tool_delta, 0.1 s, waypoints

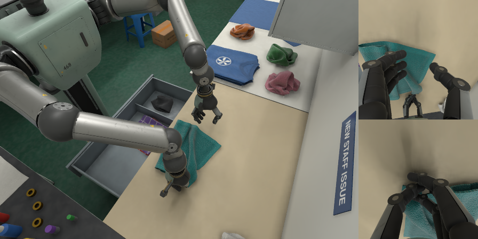R -32 789 248, 3 100 1, -87 2 50, 0, tips 0 6 142, 23 -10 141, 0 14 151, -23 -10 141. L 95 685 495, 14 99 -10, 86 -17 -47, 44, tips 0 32 145, 23 -31 146, 0 -30 146, -23 -30 147. Base. Camera 1592, -4 81 59, 100 4 0

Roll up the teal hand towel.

R500500497500500500501t500514490i500500500m500475490r500500500 L499499500499500500499t500500500i500500500m500500501r500501500 B499500500
